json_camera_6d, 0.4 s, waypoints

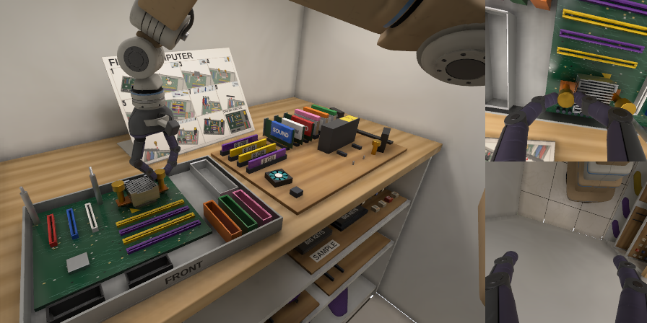R 885 -118 250, -2 87 48, -79 -31 53, 126, tips 0 -74 146, 0 74 147. L -180 21 587, -2 87 49, -68 35 -65, 16, tips 0 17 145, 0 -16 146. Base. Camera 378, 2 -87 -49
{"right": {"position": [0.885, -0.118, 0.250], "rotation": [-0.612, 0.371, -0.698, -0.790, -0.312, 0.527], "gripper": 0.126, "thumb": [0.000, -0.074, 0.146], "index": [0.000, 0.074, 0.147]}, "left": {"position": [-0.180, 0.021, 0.587], "rotation": [0.737, 0.341, -0.584, -0.676, 0.345, -0.651], "gripper": 0.016, "thumb": [0.000, 0.017, 0.145], "index": [0.000, -0.016, 0.146]}, "base": [0.000, 0.000, 0.000]}

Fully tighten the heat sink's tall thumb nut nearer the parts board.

{"right": {"position": [0.885, -0.118, 0.250], "rotation": [-0.612, 0.371, -0.698, -0.790, -0.312, 0.527], "gripper": 0.126, "thumb": [0.000, -0.074, 0.146], "index": [0.000, 0.074, 0.147]}, "left": {"position": [-0.180, 0.021, 0.588], "rotation": [0.594, 0.407, -0.694, -0.804, 0.276, -0.526], "gripper": 0.001, "thumb": [0.000, -0.014, 0.127], "index": [0.000, 0.027, 0.116]}, "base": [0.000, 0.000, 0.000]}
